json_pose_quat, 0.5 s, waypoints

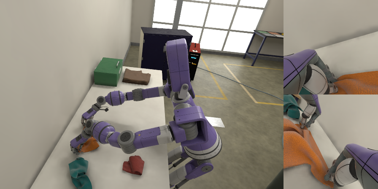R 704 -120 15, 18 19 -97, 65 72 25, 0, tips 11 51 121, 21 44 123, 1 51 126, -13 47 122. L 691 112 17, 2 1 -100, -85 -53 -2, 1, tips 16 -34 125, 22 -49 125, 8 -50 126, -13 -47 121. Base. Camera 319 872 991, -1 -84 -54, -99 -5 9
{"right": {"position": [0.704, -0.120, 0.015], "rotation": [0.049, 0.355, 0.926, 0.119], "gripper": 0.000, "thumb": [0.011, 0.051, 0.121], "index": [0.021, 0.044, 0.123], "middle": [0.001, 0.051, 0.126], "ring": [-0.013, 0.047, 0.122]}, "left": {"position": [0.691, 0.112, 0.017], "rotation": [0.009, -0.873, 0.487, -0.006], "gripper": 0.001, "thumb": [0.016, -0.034, 0.125], "index": [0.022, -0.049, 0.125], "middle": [0.008, -0.050, 0.126], "ring": [-0.013, -0.047, 0.121]}, "base": [0.000, 0.000, 0.000]}

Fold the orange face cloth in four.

{"right": {"position": [0.703, -0.119, 0.034], "rotation": [0.041, 0.428, 0.899, 0.089], "gripper": 0.026, "thumb": [0.016, 0.024, 0.124], "index": [0.023, 0.073, 0.126], "middle": [0.004, 0.071, 0.125], "ring": [-0.013, 0.076, 0.123]}, "left": {"position": [0.692, 0.109, 0.029], "rotation": [0.015, -0.834, 0.551, -0.011], "gripper": 0.000, "thumb": [0.020, -0.073, 0.106], "index": [0.019, -0.026, 0.113], "middle": [0.005, -0.038, 0.119]}}
